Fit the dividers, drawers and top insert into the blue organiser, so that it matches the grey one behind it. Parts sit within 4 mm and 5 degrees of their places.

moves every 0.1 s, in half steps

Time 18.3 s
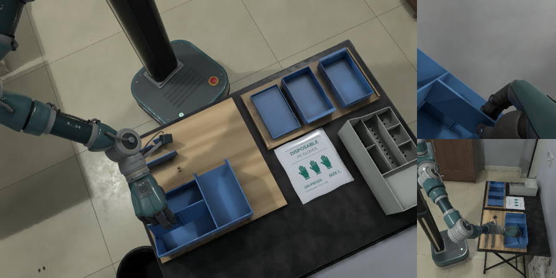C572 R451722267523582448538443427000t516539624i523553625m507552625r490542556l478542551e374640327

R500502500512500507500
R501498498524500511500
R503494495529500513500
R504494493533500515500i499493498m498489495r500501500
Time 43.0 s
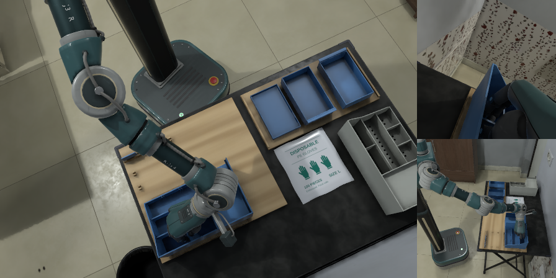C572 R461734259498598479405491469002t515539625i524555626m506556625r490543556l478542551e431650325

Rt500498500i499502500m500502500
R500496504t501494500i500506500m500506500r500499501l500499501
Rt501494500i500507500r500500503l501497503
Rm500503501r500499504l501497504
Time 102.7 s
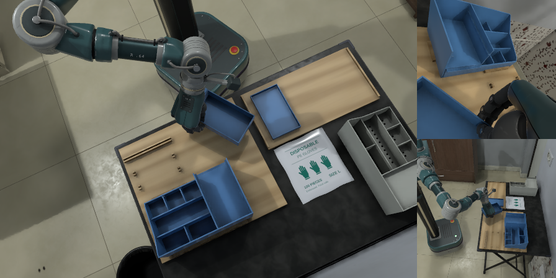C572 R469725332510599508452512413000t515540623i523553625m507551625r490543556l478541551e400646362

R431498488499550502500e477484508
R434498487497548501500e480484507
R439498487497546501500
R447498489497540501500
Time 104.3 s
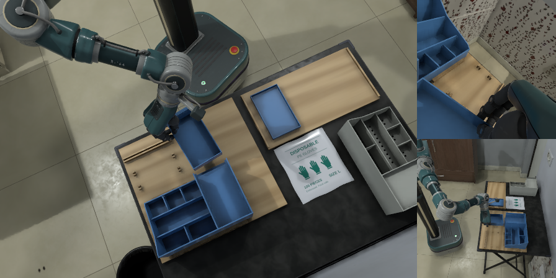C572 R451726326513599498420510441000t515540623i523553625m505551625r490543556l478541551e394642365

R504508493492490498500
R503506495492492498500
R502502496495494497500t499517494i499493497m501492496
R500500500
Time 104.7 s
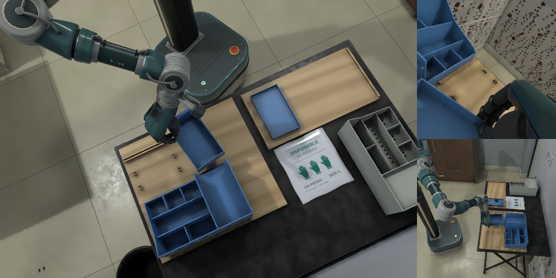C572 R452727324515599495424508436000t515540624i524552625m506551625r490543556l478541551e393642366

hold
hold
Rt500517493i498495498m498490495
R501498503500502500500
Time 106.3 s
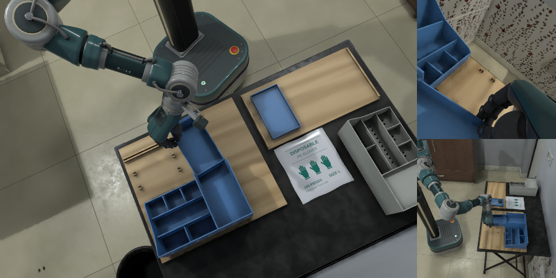C572 R453727321513599495416509447000t515540624i524552625m507552625r490543556l478541551e397645364

R499498502498510499500
R501498503498510499500
R501498503500510500500
R501498503500510500500t501517493i498495498m498489494
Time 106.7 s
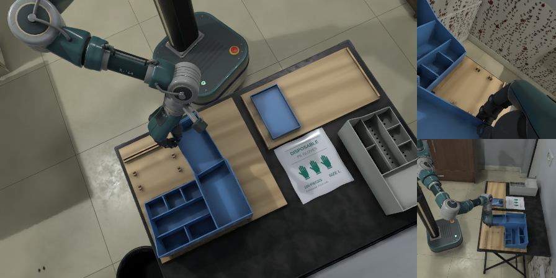C572 R453727321513599494412509453000t515540624i524552625m508552625r490543556l478541551e398645363

R503498499
R506498494
R507498492
R507498492
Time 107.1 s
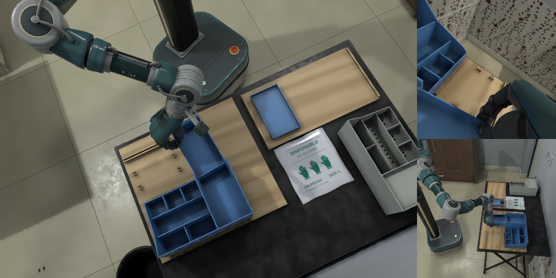C572 R454727320513599493411509456000t515540624i523552625m508552625r490543556l478541551e400646363

R505498496
hold
hold
R500498500500502500500
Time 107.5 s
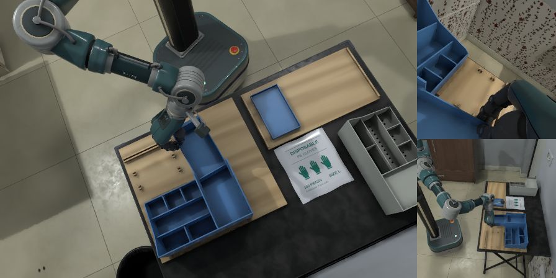C572 R455727319513599493411509456000t515540624i523552625m508552625r490543556l478541551e401646362

R507498495502506501500
R516498488503510499500
R523498478502510501500i499496498m497488493
R527500467500510500500
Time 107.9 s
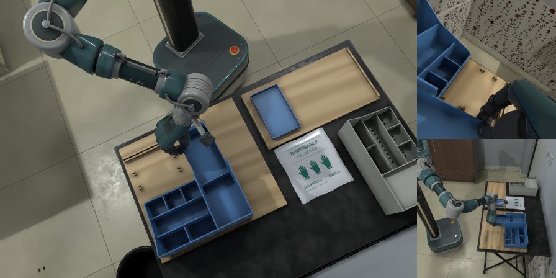C572 R458727315512599494408509462000t515539624i523552624m509552625r490543556l478541551e405648361

R526500460
R522498455500504500500
R516498461
R512498473e527500492
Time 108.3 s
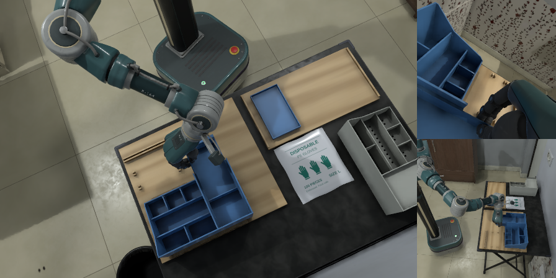C572 R463728306512599494407509464000t515539624i523552624m509552625r490543556l478541551e413651359

R507498488t501518492i500497499m496487493
hold
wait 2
R499496502t501509497i499499500m497493497
Rt500500501i499500500m500499500
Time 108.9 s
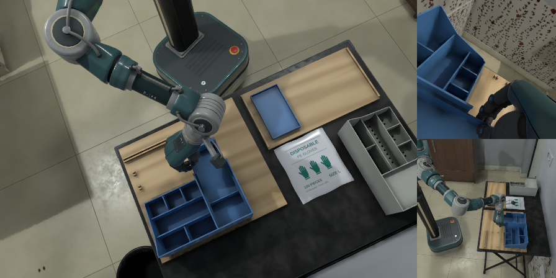C572 R463728304512599494407509464000t515539624i524552625m508552625r490543556l478541551e415651358

R501494503t500499500i500501500m501501500
R501492503t500499500i501502500m501502500
R500478504t500499499i501503500m500502499
R498466508497498501500t500498499i500503500m500502499
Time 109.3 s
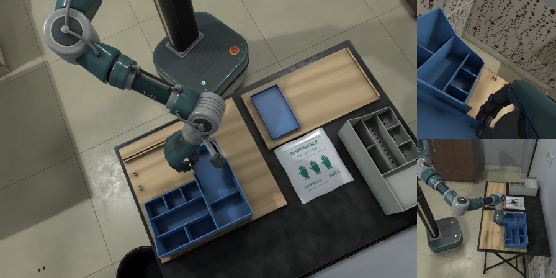C572 R463726304512599494407509464002t515537624i524554625m509554626r490543556l478541551e414650358

R500466516495488502500t500493500i500507500m500510499r500498503l501499503
R502476522491478504500t500497500i500503500m499505500l500499503
R506488523488472505500t500497501i500505501m498505501r500497504l501497504
R506496526487468507500r500499505l501499505
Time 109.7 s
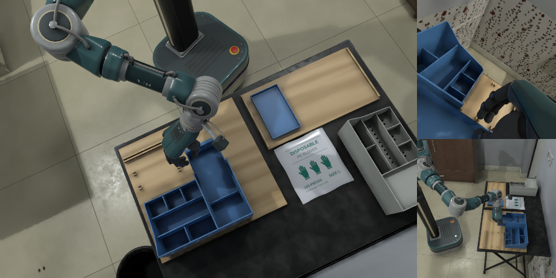C572 R464720308511599489413504451013t515532624i524559625m508561625r490541559l478540554e409647359

R509500530485460508500
R509500534482454508500m499501500r500500504l500500502
R510498537479450509500l500500502
R510498537479450509500r500500502
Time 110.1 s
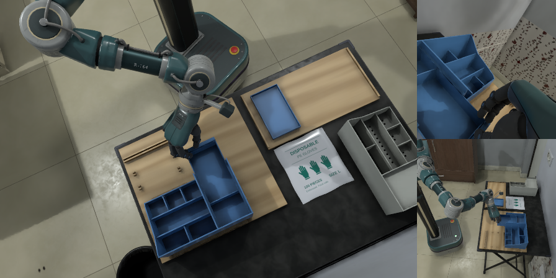C572 R466720314509597479434491426015t515532625i524561626m506562626r490540564l479539558e403646361

R510500537479450509500r500500502
R510502537479450509500l500500501
R510500537480452507500
R509500534483454507500
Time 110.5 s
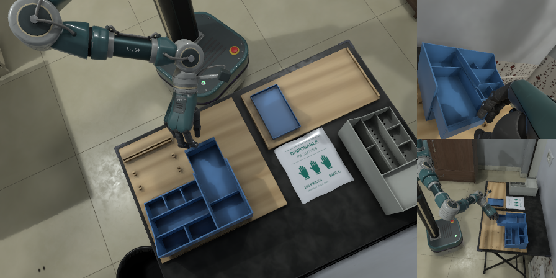C572 R468720321512594469467474409015t515532625i524561626m506562626r490540566l478539559e397645364

R507500529485460508500
R504502522486466506500
R504508518486468504500
R501510514486468504500
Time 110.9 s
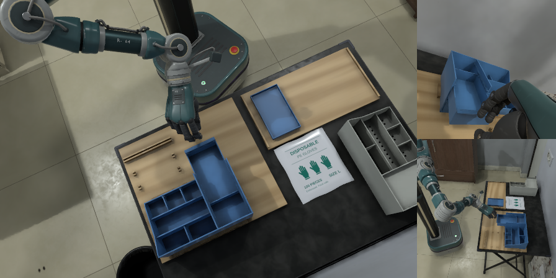C572 R469721326517591462494463407015t515532625i524561626m506562626r490540566l478539559e392644366

R500514513487468507500
R499516511487468507500
R495522509486468506500
R495524509486468504500
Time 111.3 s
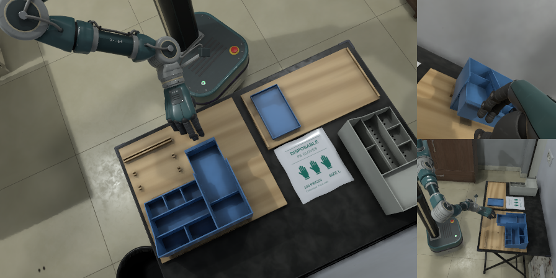C572 R469725327522588458518454413015t515532625i524561626m506562626r490540566l478539559e389643368

R496518507489472503500
R497512505492480502500
hold
R501500503
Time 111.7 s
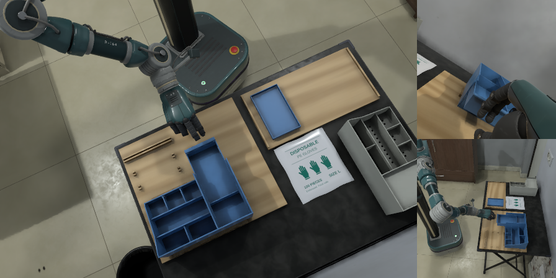C572 R469728328526586457532450420015t515532625i524561626m506562626r490540566l478539559e388643369

R501498503500500500500
hold
R503498499
R507498488
R512498473
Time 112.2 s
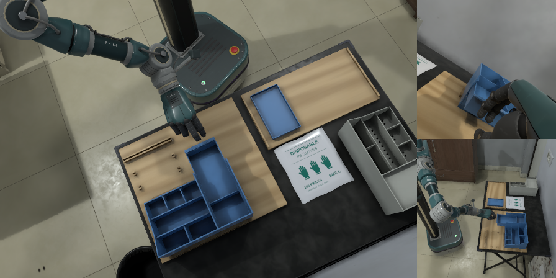C572 R469728327526586457532450420015t515532625i524561626m506562626r490540566l478539559e388644369

R519498460e515502490
R523498453e518502487
R524496452500500500500
R521496457
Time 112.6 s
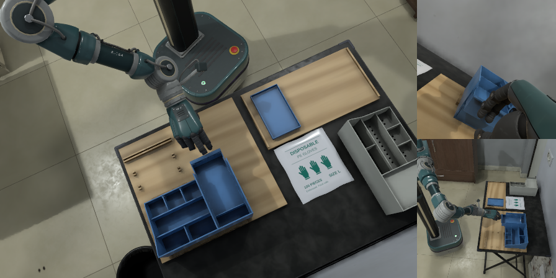C572 R473728318526586457532450420015t515532625i524561626m506562625r490540566l478539559e392645367

R516496470
R509498482500500500500
R505498487
R505498491
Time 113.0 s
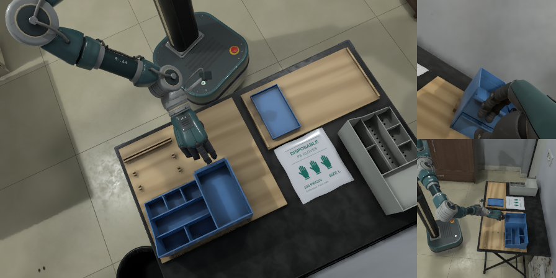C572 R476728311526586457532450419015t515532625i524561626m506562625r490540566l478539559e394646365

R503498495
hold
hold
hold
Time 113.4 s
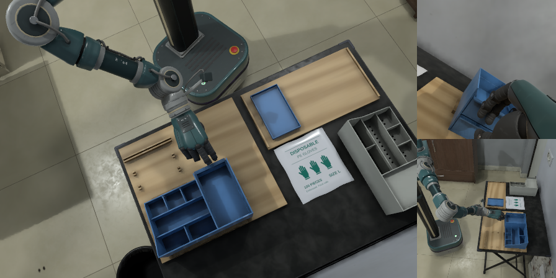C572 R476728311526586457532450419014t515532625i524561626m506559624r490540566l478539559e394646365

R496494516m500505502
R491488534
R497484555504500502500m500502501
R513484573504500505500t500499500i500502500m500501500
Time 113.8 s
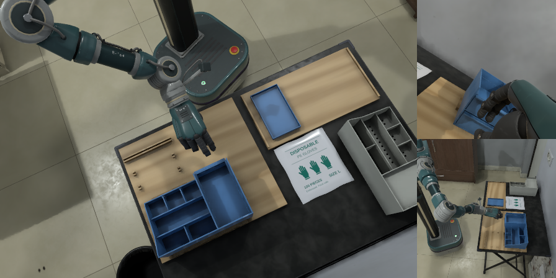C572 R476725319526587458532452419016t515531625i524561626m506563626r490540566l478539559e392644367

R541492579506498506500m500500499
R563502577508498507500
R572508577510500507500e554526475
R574508578511500508500e563530475
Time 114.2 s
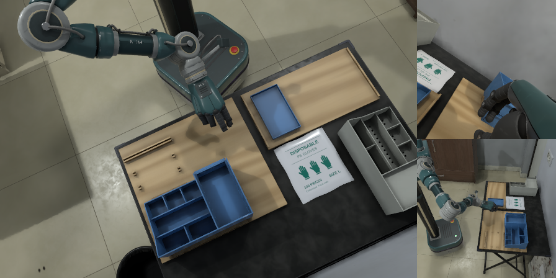C572 R489726336522591464535458416018t515531625i524563626m506563625r490540566l478539559e399648363

R574510578510500510500e569536478
R570514581510500510500e575542483
R571514579510500510500e580542486
R570516576510500510500e584542491
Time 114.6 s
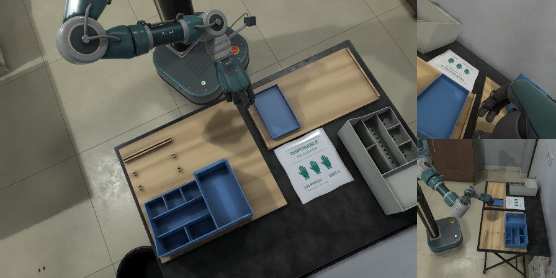C572 R504730353515595472537468413018t515531625i524563626m506563625r490540566l478539559e416657360

R565514569510500510500e582536496
R556512560510500507500e572530502
R541510547506500506500
R526506532504500505500
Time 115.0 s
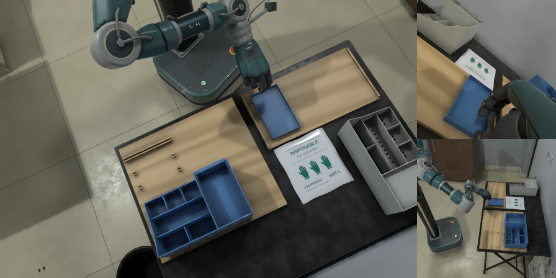C572 R515733364509597477539475411018t515531625i524563626m506563625r490540566l478539559e431664360

R512502516
R503500506
hold
hold
R503512499
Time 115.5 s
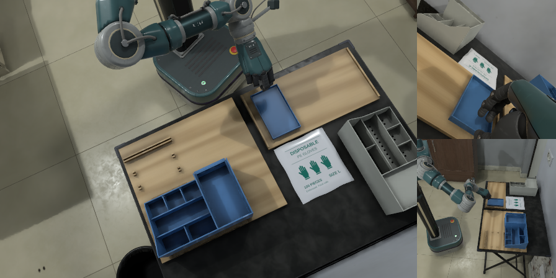C572 R516733365509597478539476411018t515531625i524563626m506563625r490540566l478539559e433666360

R503526495
R504536493498498499500
R504538493t500504500i500497500m500497500
R503532495t500506500i500494500m500495500e507508504
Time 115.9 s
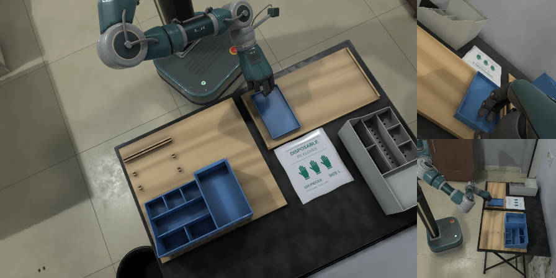C572 R517740363509597478540476412017t515531625i524563626m506563625r490540566l478539559e434668361

R502524496t500506500
Rt500506500i500494500m500495500
R499504502t500505500i500494500m500495500
Rt500504500i500494500m500495500
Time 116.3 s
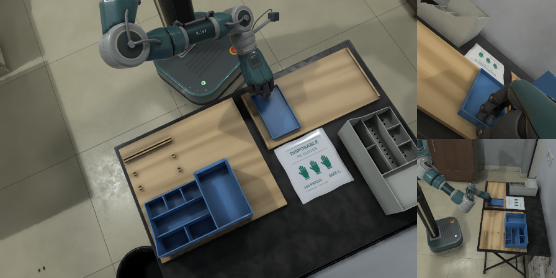C572 R517743363510597477540475412004t515538625i524556626m506557625r490540566l478539559e435669362

Rt500501500i500495500m500495500
Rt500504498i499496498m500499499
Rt501512496i498493497m500496498r500500498l501500499
Rt502520493i497491496m499493496r500500497l501500497
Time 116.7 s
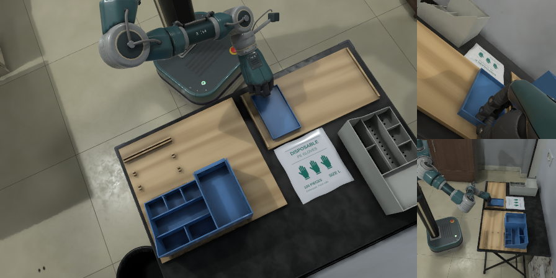C572 R517743363510597478540476412000t515540624i524553626m506554625r490540566l479539559e435669362

Rt502521492i497490496m499492496
R499498502i497489495m499491495r500500497l501500497
R499484502i497488495r500500497l501500497
R497466501
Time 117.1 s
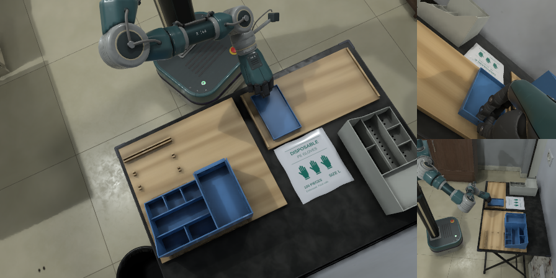C572 R517742363509597478540476411000t515542624i524553626m506554625r490540562l479539555e435669362

R494448494498500499500r500500497l500500498
R487440486497500496500
R476440469493498492500r500500497l500501498e453458486
R463446451490496490500
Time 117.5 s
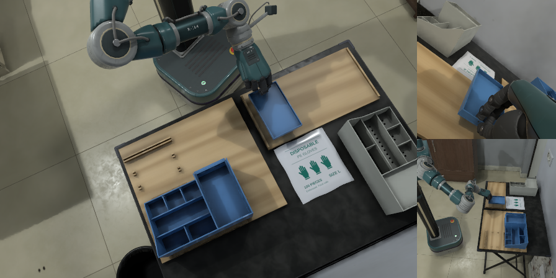C572 R514730359513596475539472412000t515542624i524553626m506554625r491540559l479539553e428662359

R455448440490496490500
R451446435490496493500r499501499l500501499
R452446433490498497500
R453450431492500502500
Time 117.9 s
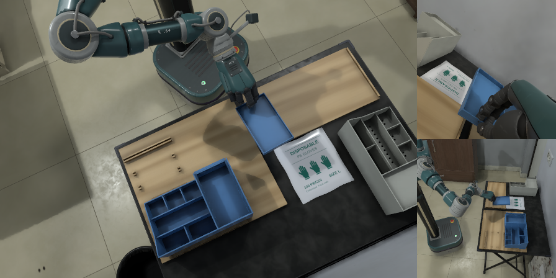C572 R504719344518593469540464416000t515542624i524553626m506554625r490541557l479541552e412652359

R452452429494502511500r500501499l500501499e448450508
R451456426496504516500
R448466424498504517500
R446476423499504515500r500502499
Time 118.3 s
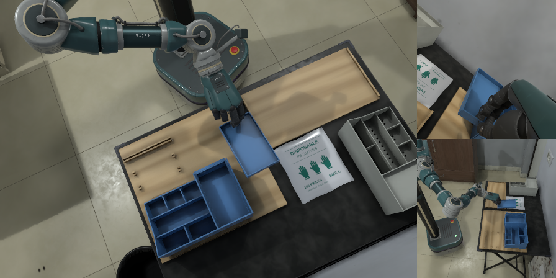C572 R493710327508594466542466416000t515542624i524553626m506554625r490541556l478542551e401643361

R442488421497502510500
R441498425497502505500
R445504434
R455508444
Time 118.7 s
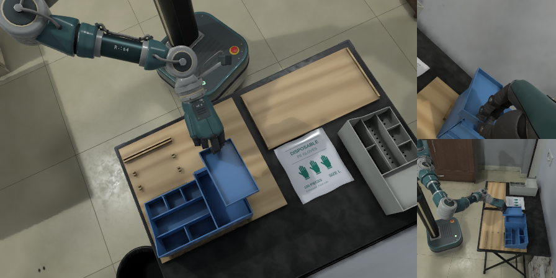C572 R481709311503594465542467416000t515542624i524553626m506554625r490543556l478542551e394639365

R469506461
R479502475500500500500
R490500490
R496498498
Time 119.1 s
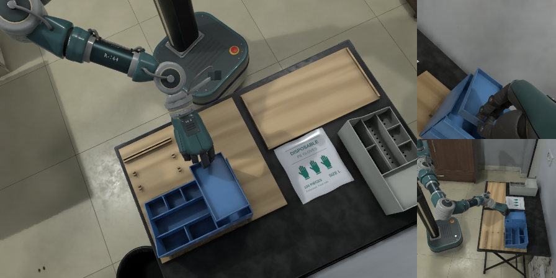C572 R475710304503594465543467416000t515542624i524553626m506554625r490543556l478542551e392639366

hold
hold
R503504499501504503500
R506512497503508506500
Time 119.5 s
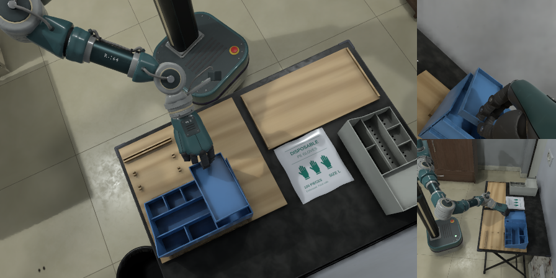C572 R475711304501594465542468415000t515542624i524553626m506554625r490543556l478542551e393639365

R508520498503506506500
R505522498503504504500
R505516503502500501500
R506506506500496500500
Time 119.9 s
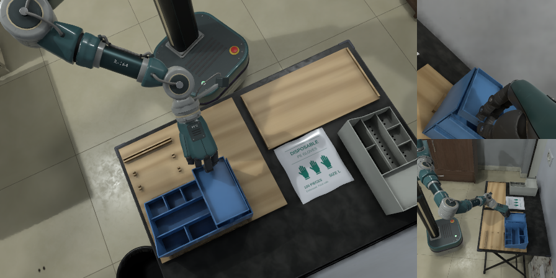C572 R477715303497595468540471413000t515542624i524553626m506554625r490543556l478542551e396641364

R505502507499494497500
R502502505500496496500
R501502503503498495500
R501500503503500495500
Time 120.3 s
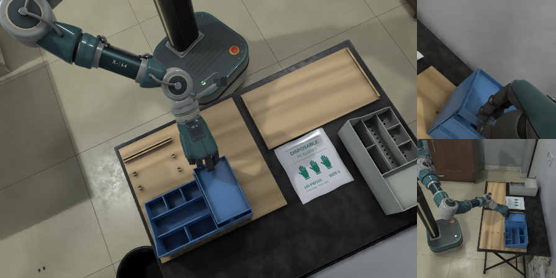C572 R477716303501595469542471414000t515542624i524553626m506554625r490543556l478542551e396641364

R499500502504500493500
R499502502502500492500
R499502502502500492500
R499504502503502495500
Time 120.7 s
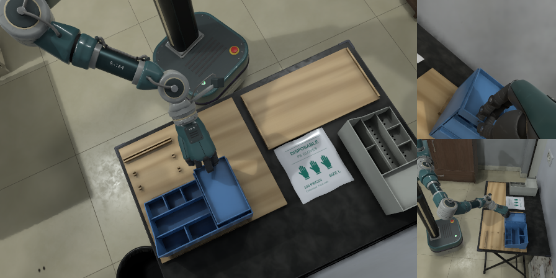C572 R477717303506595471540471413000t515542624i524553626m506554625r490543556l478542551e395641364

R497506501503502495500
R498508499501502494500
R500506496501504494500e510498494
R502504492
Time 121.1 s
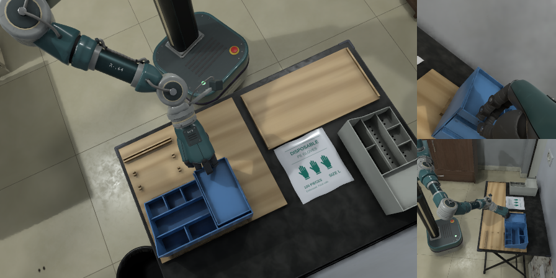C572 R477719302509596473537471412000t515542624i524553626m506554625r490543556l478542551e395641364

R503500495
hold
hold
hold
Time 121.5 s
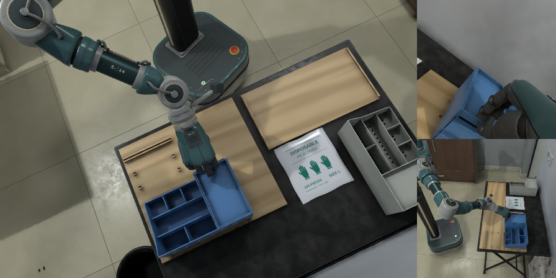C572 R478719301510596473537471411000t515542624i524553626m506554625r490543556l478542551e396641364

R499498502500500500500t502510497i498494498m500495498
R499496502t499500500i500499500m500499500
R501494503t500499500i500501500m500501500
R501494503t500499500i500502500m500502500
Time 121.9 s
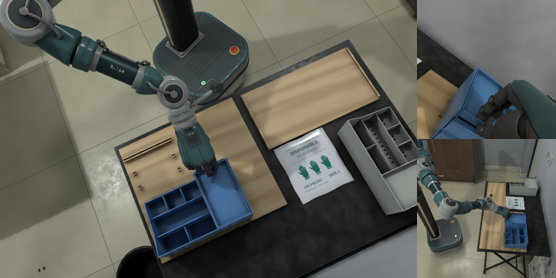C572 R478719301510596473536471411000t515540625i524554626m506555626r490543556l478542551e396641364

Rt500499499i500502499m500502499
Rt500498499i500503499m500503499
Rt500491500i500508500m500508500r500499504l500499503
Rm500507500
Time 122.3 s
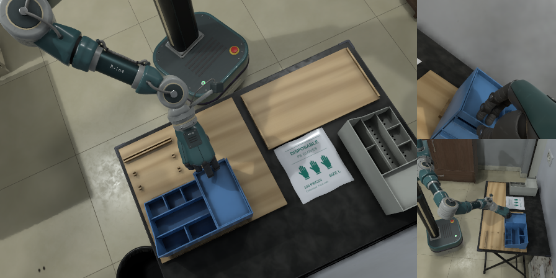C572 R478719301510596473536471411007t515537624i524558625m506559625r490543557l478541551e396641364

Rm500504500r500498507l501498506
Rl500499504
R500496504r499501503l500500503
R498482508r500500502l500500502
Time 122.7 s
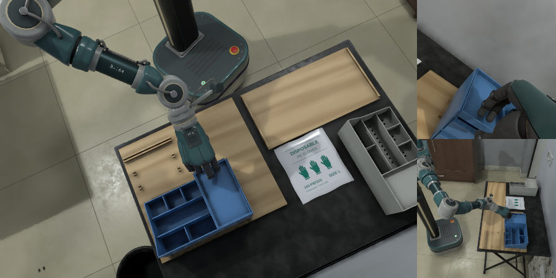C572 R478719301510596473536471411018t515531625i524564626m506564625r490541563l478540557e396640364

R497464514r500500502
R495450527r500499502
R495444543498500499500t500498500i499502500m501502501l500500501
R494452565496500498500t500492500i499507500m501508501r500499501
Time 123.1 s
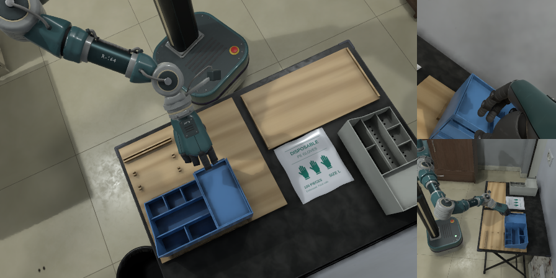C572 R477709307510596472536471412019t515530625i524564626m506564625r490541565l478540558e391637367

R497460582493500496500t500487500i500513499m500513500
R495464593492500498500t501483500i500516500m500516500
R495466597492500498500t501482500i500518500m500517500l501499501
R496468591493500496500t500482500i500518500m500517500
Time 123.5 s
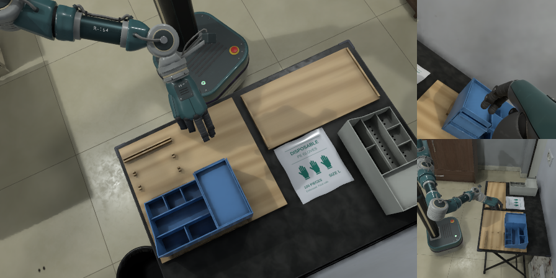C572 R476701325512594467536465413054t515512625i524582626m506582626r490540566l478539559e384634371

R498472579495500497500t500482500i500517500m500517500
R498480558t500482499i500513500m500518500
R500488538498500499500t500487498i500509499m500514499
R500494521i500507498m500508499
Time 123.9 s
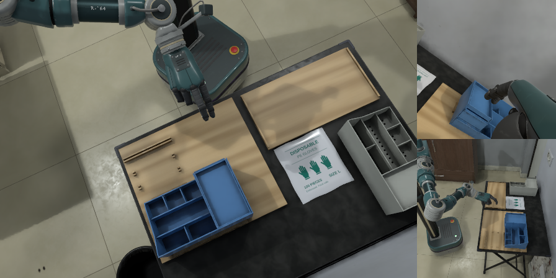C572 R475696337514592464535462414093t515493624i524600626m507601626r490540566l479539560e382634373

hold
hold
hold
hold
